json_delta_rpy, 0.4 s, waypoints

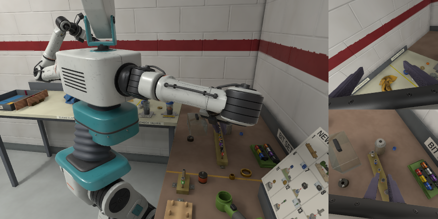R 437 -343 94, 56 3 -83, 6 -100 0, 25. L 359 482 467, 88 15 -45, 4 -97 -24, 128. Base. Camera -379 -713 564, 69 62 -38, 66 -75 -2

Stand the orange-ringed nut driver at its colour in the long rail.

{"right": {"position": {"x": -0.9, "y": -2.3, "z": -29.5}, "rotation": {"roll": 0.0, "pitch": 0.1, "yaw": 0.1}}, "left": {"position": {"x": -0.1, "y": 0.0, "z": -0.1}}, "base": {"forward": -0.1, "left": 0.0, "turn_left": 0.0}}
